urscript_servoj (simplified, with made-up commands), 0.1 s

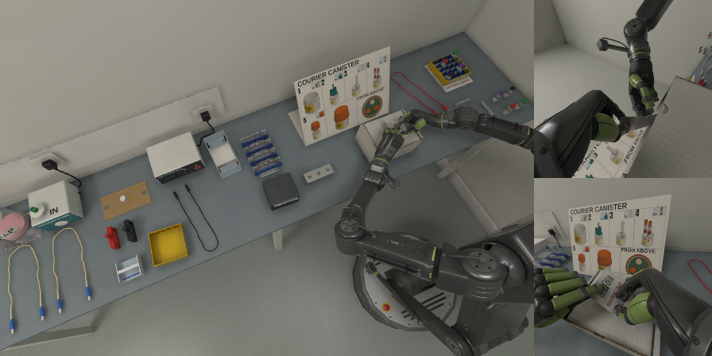R joints 49 32 -59 93 50 -42 66, 562 -12 128, -2 69 -72, 100 2 -1, 11, tips 15 34 124, 24 60 125, 7 61 126, -10 40 66, -21 39 59. L joints 58 42 -94 92 -101 -34 138, 565 41 152, 79 -46 -40, -4 60 -80, 0, tips 16 -42 124, 17 -53 125, 7 -45 63, -11 -43 56, -22 -41 51. Torso joints 452. Base. Camera 174 678 1183, 36 -11 -93, -38 -92 -4
right: servoj([0.8581, 0.5560, -1.0322, 1.6220, 0.8679, -0.7412, 1.1578])
right: rq_move(226)
right: set_thumb([0.015, 0.034, 0.124])
right: set_index([0.024, 0.060, 0.125])
right: set_middle([0.007, 0.061, 0.126])
right: set_ring([-0.010, 0.040, 0.066])
right: set_little([-0.021, 0.039, 0.059])
left: servoj([1.0180, 0.7306, -1.6389, 1.6071, -1.7645, -0.5875, 2.4132])
left: rq_move(255)
left: set_thumb([0.016, -0.042, 0.124])
left: set_index([0.017, -0.053, 0.125])
left: set_middle([0.007, -0.045, 0.063])
left: set_ring([-0.011, -0.043, 0.056])
left: set_little([-0.022, -0.041, 0.051])
set_torso([0.452])
set_base([0.000, 0.000, 0.0000])

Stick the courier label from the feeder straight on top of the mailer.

right: servoj([0.8518, 0.5526, -1.0353, 1.6159, 0.8657, -0.7375, 1.1560])
right: rq_move(227)
right: set_index([0.024, 0.059, 0.125])
right: set_middle([0.006, 0.060, 0.126])
right: set_little([-0.021, 0.039, 0.060])
left: rq_move(254)
left: set_thumb([0.019, -0.052, 0.120])
left: set_index([0.019, -0.042, 0.121])
left: set_middle([0.007, -0.044, 0.063])
left: set_ring([-0.010, -0.043, 0.056])
left: set_little([-0.021, -0.041, 0.051])
set_base([0.000, 0.000, -0.0001])
